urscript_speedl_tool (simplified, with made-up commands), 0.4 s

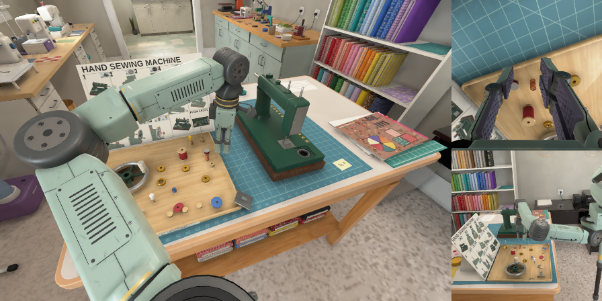R -10 402 464, -9 100 1, -4 1 -100, 37. Base. Head -17 43. Camera 481, 0 68 73, 100 0 0

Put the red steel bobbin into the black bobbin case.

speedl(in_tool([-0.116, -0.062, 0.025, -0.02, 0.00, 0.02]), a=5)
rq_move(177)
set_base([0.000, 0.000, 0.000])
set_head([0.00, 0.00])
